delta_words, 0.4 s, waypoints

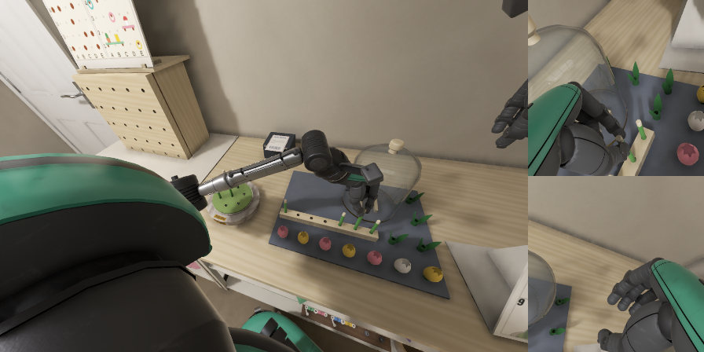R 376 185 253, 0 100 0, 67 0 75, 30, tips 15 24 125, 21 69 126, 4 70 125, -12 70 122, -28 72 109. L 209 384 252, 17 94 -30, -88 1 -48, 0, tips 15 -37 124, 17 -55 126, 7 -43 69, -9 -40 61, -21 -40 55. Base. Head 42 38. Camera 502, -7 69 72, 100 10 0

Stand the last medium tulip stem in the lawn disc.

R right 0 close 1t500500500i500500500m500499500r500500500l500500500 L up 11t501494498i500506498m500500497r500500498l500500498 B500500500
